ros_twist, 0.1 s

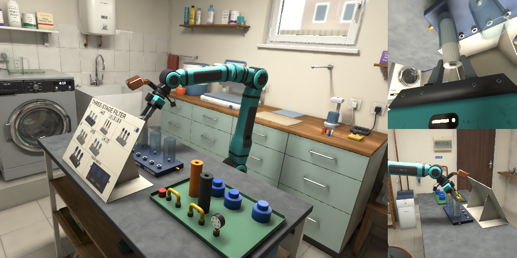R 615 248 1040, 52 24 -82, -41 91 1, 40. Base. Camera 528 1410 1378, -13 -94 -31, -99 11 7

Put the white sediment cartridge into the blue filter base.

twist: {linear: {x: 0.001, y: -0.009, z: -0.045}, angular: {x: 0.00, y: 0.00, z: 0.00}}
gripper: {position: 0.031}
cmd_vel: {linear: {x: 0.000, y: 0.000}, angular: {z: 0.00}}
